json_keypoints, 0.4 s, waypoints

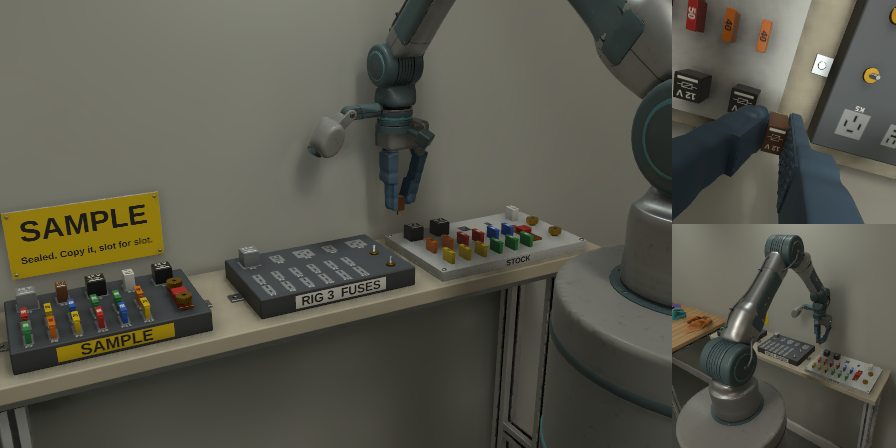R 633 -85 81, 0 -1 -100, 19 98 -1, 14. Base. Camera -322 745 489, 76 -56 -34, -59 -80 -2
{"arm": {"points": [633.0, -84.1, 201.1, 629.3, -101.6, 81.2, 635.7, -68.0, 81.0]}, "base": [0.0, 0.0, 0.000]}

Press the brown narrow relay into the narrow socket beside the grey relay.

{"arm": {"points": [662.0, 80.7, 201.4, 659.9, 70.9, 81.5, 663.7, 90.5, 81.4]}}
